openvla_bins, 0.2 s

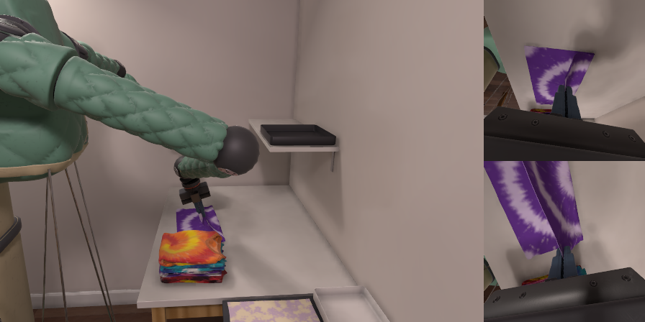R -157 209 1358, 24 90 37, 95 -29 10, 2. L -225 123 1648, 22 96 -18, 97 -20 12, 2. Base. Camera 1472, 2 -96 -27

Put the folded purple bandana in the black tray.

114 135 127 128 128 127 0 114 136 127 128 128 128 12 128 128 128
